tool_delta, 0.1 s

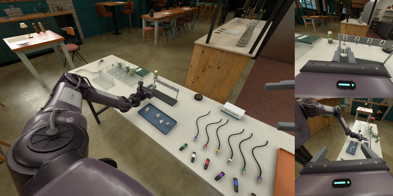R 313 211 202, -85 38 37, 33 -16 93, 110. L 40 527 686, 55 12 82, 83 -1 -56, 19. Camera 606, 0 68 73, 100 0 0

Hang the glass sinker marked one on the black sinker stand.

R500500500500500500500 L500500500500500500513
